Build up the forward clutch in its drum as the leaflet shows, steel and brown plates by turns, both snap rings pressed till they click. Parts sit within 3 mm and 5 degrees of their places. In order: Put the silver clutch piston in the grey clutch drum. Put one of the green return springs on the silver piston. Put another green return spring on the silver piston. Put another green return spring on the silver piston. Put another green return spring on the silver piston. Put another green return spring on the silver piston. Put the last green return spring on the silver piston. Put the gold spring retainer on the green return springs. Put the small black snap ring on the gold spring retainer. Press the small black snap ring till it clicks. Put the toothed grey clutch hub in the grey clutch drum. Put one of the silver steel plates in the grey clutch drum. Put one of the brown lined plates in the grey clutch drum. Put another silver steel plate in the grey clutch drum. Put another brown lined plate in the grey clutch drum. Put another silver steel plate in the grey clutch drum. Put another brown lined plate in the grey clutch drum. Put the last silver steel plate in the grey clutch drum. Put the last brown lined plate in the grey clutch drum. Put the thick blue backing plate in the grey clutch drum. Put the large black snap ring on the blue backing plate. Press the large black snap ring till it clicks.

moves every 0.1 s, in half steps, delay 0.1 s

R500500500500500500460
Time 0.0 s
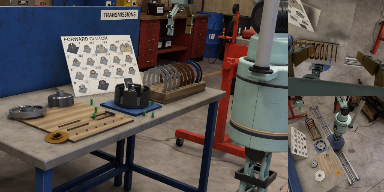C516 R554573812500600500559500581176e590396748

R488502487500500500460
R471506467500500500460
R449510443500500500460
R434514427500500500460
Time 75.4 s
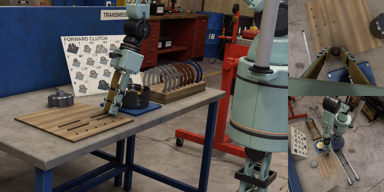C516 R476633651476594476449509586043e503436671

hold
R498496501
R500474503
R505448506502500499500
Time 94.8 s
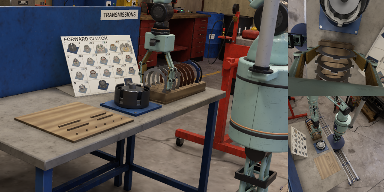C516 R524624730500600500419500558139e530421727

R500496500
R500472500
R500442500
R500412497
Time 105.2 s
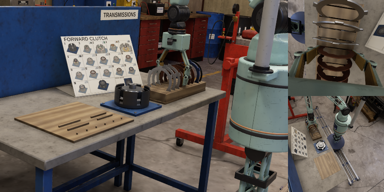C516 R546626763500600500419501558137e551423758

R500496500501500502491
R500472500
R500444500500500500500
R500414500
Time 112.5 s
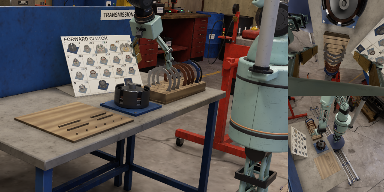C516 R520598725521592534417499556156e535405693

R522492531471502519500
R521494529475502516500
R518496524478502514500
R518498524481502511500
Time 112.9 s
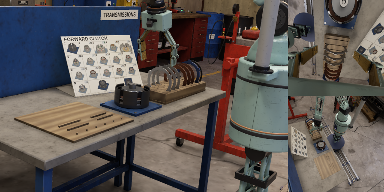C516 R525597731509599514418500557156e548399708

R515500521485502511500
R513502521489500508500
R514502519489500505500
R513508518491500504500
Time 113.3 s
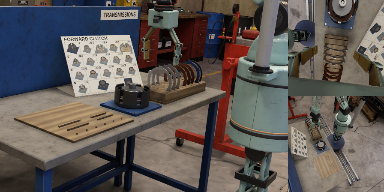C516 R528597736502600503419500558156e555399717

R512518516495500504500
R507516510497500502500
R502508503
hold
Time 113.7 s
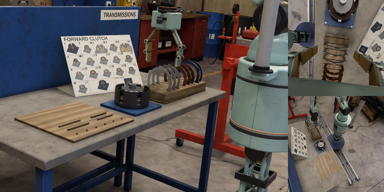C516 R530599738500600499419500558156e555400723

hold
hold
R500520497
R499546498
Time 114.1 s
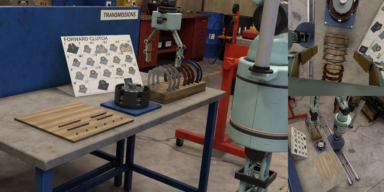C516 R530600738500600500419500558156e553401723

R499570498
R499580498
R499578498
R500566500
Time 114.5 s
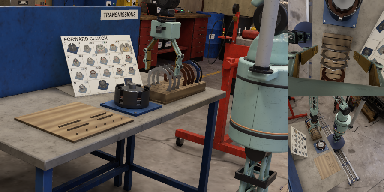C516 R530615738501600499419501558156e540415731

R502546499
R500530500501500502500
R500514500
hold
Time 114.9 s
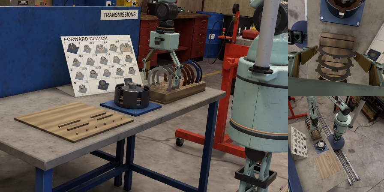C516 R530624738500600500419500558156e534422735

hold
R500500500500500500474
hold
hold
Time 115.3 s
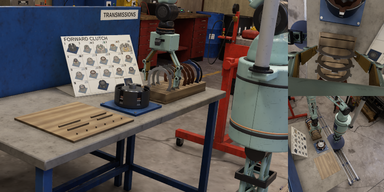C516 R530624738500600500419500558151e535421735

hold
hold
hold
R498496501
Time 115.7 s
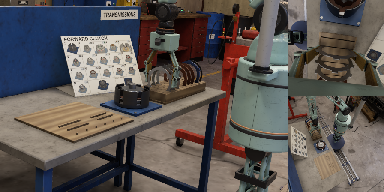C516 R530624738500600500419500558139e535421735

R498472501
R499442498
R500412497
R498404494502500499500
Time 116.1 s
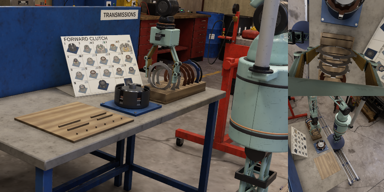C516 R530613738500600500419500558139e543411729

R495432489502500496500
R491472487505500494500
R487498489507500492500
R489498485508500494500
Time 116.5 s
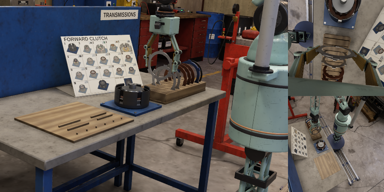C516 R528604736504600503419501558138e547404720

R489496485509500496500
R489496485508500494500
R491498487508500494500
R488498484511500492500
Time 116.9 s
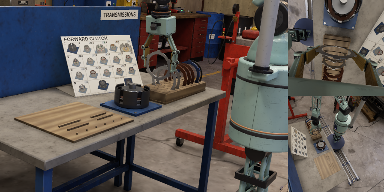C516 R526604733508599510419500558138e543404713

R485498479518500487500
R481498474524500482500
R478500469530500480500
R476502468532500479500
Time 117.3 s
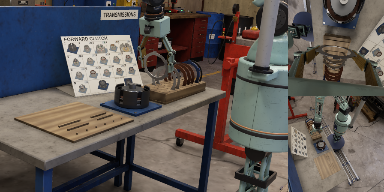C516 R522603728518595525419500559138e533408699

R475502466533498478500
R475502466532498476500
R474504465532500476500
R476506463532500476500
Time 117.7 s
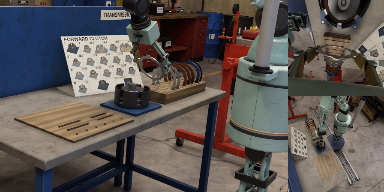C516 R517604720533582546419500559138e518419680

R477506465532498476500
R477506465533498478500
R475508466532498479500
R474508465532500476500
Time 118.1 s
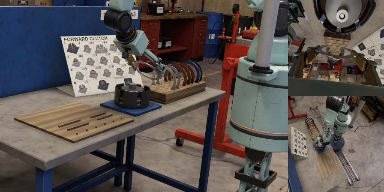C516 R512605713545563563419500558138e503437662

R477508465532500476500
R477510465532500476500
R477510465532498476500
R477512465532498476500
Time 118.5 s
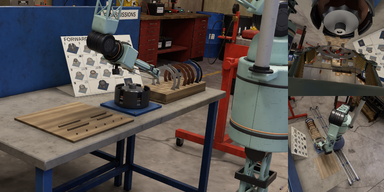C516 R506606705554539574419500559138e491459647

R477512465534498475500
R475514466534498475500
R474520465532498476500
R474526465529498479500
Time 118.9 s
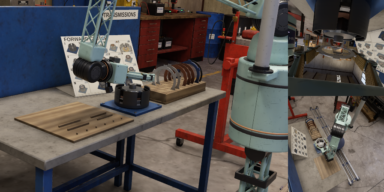C516 R500609697558512580419500559138e483485636

R481530474519498486500
R492532486510498493500
R499522496
R500512500
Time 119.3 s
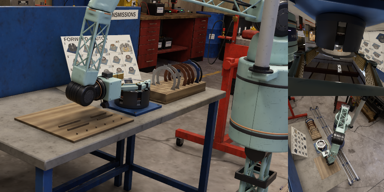C516 R498615693558499582418500558138e480501632

hold
hold
hold
R501508502500502500500
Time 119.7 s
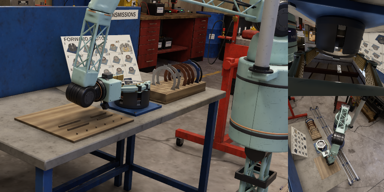C516 R498615693558500581419500558138e480501632

R501516502
R500512503500502500500
R500504500498502501510
hold
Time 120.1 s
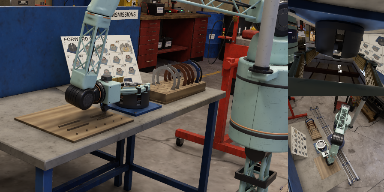C516 R498617693559500580420500559139e479503633

hold
hold
R502496503500500500506
R509480516498500501500
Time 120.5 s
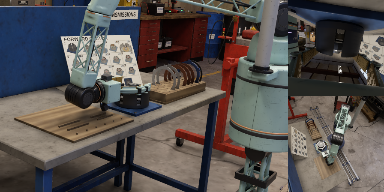C516 R498617694559501580420500559155e479502633

R520464530495500504500
R534458550484500512500
R543466562474500519500
R546472563468500524500
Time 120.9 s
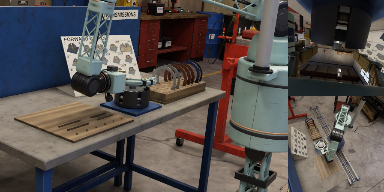C516 R504610703558513580419500559155e482484641

R541478559465502523500
R539480556465502523500
R538482559466502525500
R540482558466502525500
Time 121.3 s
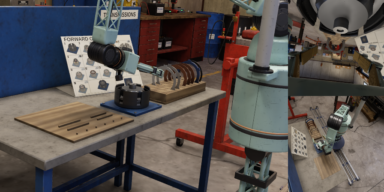C516 R513605716553540574419500558155e492456656

R540482558466502525500
R541484559466502525500
R543484558465500523500
R541484559467500522500
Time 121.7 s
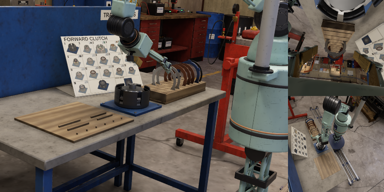C516 R523602730543568559419501558155e507431676

R541484559468502524500
R539488556469502522500
R539488553471502521500
R536488548473500520500
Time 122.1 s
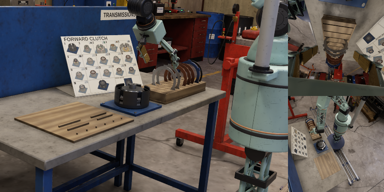C516 R530600740533584544419500559155e527413697

R533488548474500519500
R534490547476500518500
R532492546477500517500
R532492544477500517500
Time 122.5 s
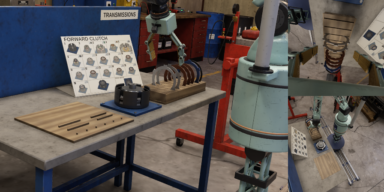C516 R538597751519595526419501558155e545404714

R528492541479500515500
R523496535482502513500
R519498529485502511500
R518498524487500509500
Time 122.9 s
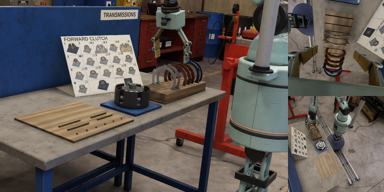C516 R543597758511598515419501559155e559400727

R518496524489500508500
R519498529489500508500
R521500532489500508500
R524502537489500508500
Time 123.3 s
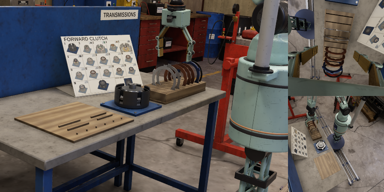C516 R547596764505600506419500559155e567399735

R524502537490500507500
R524506532492498506500
R518514524
R510518517498500501500
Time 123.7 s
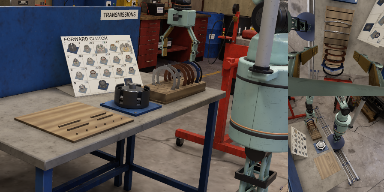C516 R552598771500600500419500558155e574400744

R503512508
hold
hold
hold
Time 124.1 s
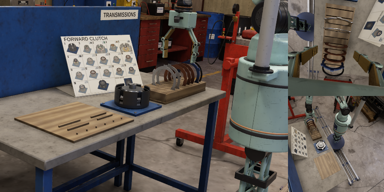C516 R552599772500600499419501559155e573402746

hold
R499522498
R499548498
R499576498
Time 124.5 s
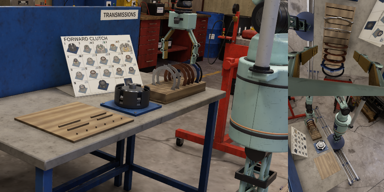C516 R552604771500600499419501558155e570405749

R499586498
R499584498
R500572500
R500552500
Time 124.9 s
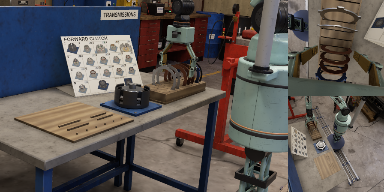C516 R552621771501600499419501558155e560420761

R500534500
R500516500
hold
hold
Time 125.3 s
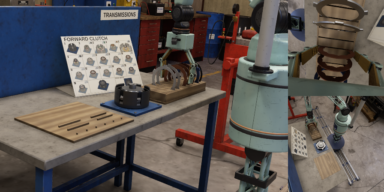C516 R552626771500600500419501558155e558424764

R500500500501500502474
R500500500
hold
hold
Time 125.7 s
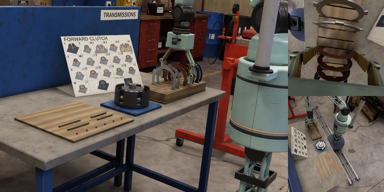C516 R552626771500600500419500558137e558424764

hold
hold
R500496500500500500491
R500472500
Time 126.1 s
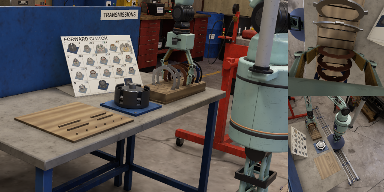C516 R552625771500600500419500558137e558423764

R500442500
R502412499
R499398498
R495408494502500496500
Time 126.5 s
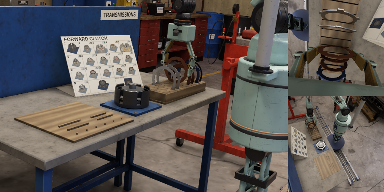C516 R552609771499600501419499558137e567409752

R493426490505500494500
R492438489508500491500
R492444486510500490500
R486458481513500491500
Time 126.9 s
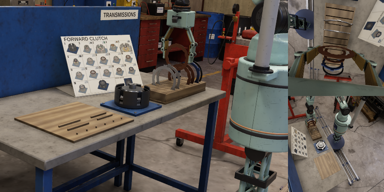C516 R550594768505600508419499558137e571398737

R483470477515498489500
R482470476515498489500
R481470474516500491500
R475476466516500488500
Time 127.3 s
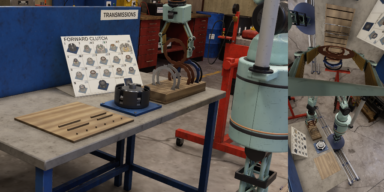C516 R547588764511598517418499558137e568394724

R470480460519500486500
R467484455521498485500
R467490452523498483500
R466496450522498486500
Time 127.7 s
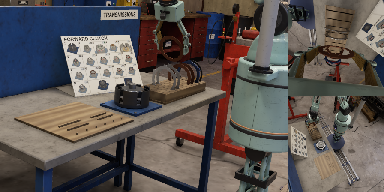C516 R540585754521592532418499557137e557395710

R464498452522500486500
R466502450522500486500
R465508449523498483500
R463510446524498482500
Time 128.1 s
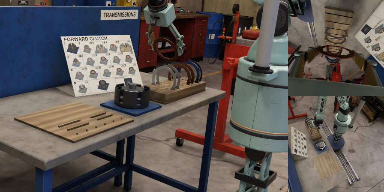C516 R533585744530583548417498556137e540402695

R459512441526498481500
R457514438527498480500
R454516434530498480500
R452516431532498479500
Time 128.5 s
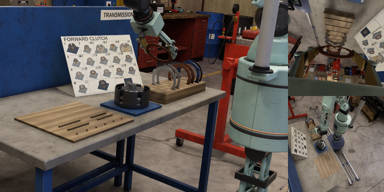C516 R522588729541564565416498554137e520417676

R451518429532498479500
R451520429532498479500
R452524431532498479500
R453528433532498479500
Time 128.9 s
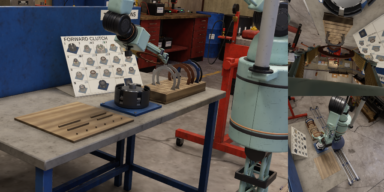C516 R513591716548543577415499553137e501440654

R455530436532498479500
R456532440532496479500
R461540447530496480500
R462546448529496481500
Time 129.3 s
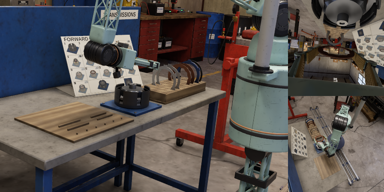C516 R504598702551518584415499552137e489468637

R467556455524498485500
R472570461518498487500
R481568477511498492500
R491554492
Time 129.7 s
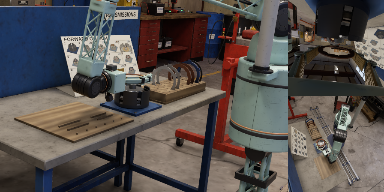C516 R497611693552500585415500552137e482496628

R500532503500498500500
R502514506
hold
hold
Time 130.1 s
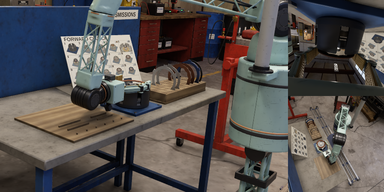C516 R497615693551499586414500551137e481501628

hold
R501508502498500501500
R500514503
R500512503
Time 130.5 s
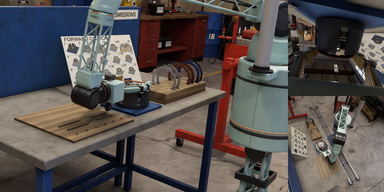C516 R497616694551500586414500551137e481501628

R501504502500498500511
hold
hold
hold
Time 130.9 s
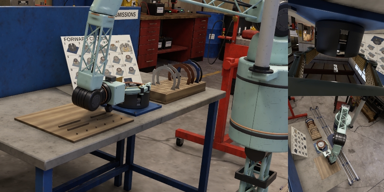C516 R498617694550500586414500550148e481501628

R501496502500502500508
R508480511497502502500
R517464523489500505500
R525460534479500513500
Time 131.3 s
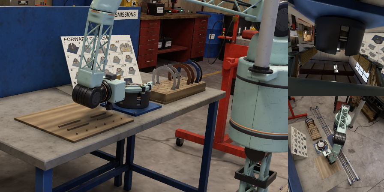C516 R499613696550504586414500550156e482495630

R528468539471502519500
R528474539468504521500
R527478537467504522500
R524482537467504522500
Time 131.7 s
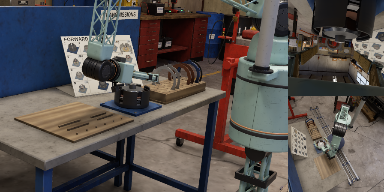C516 R505607704549528583414499551156e488468639

R527482537465504520500
R528482539464504522500
R528482539465504523500
R528482539467504522500
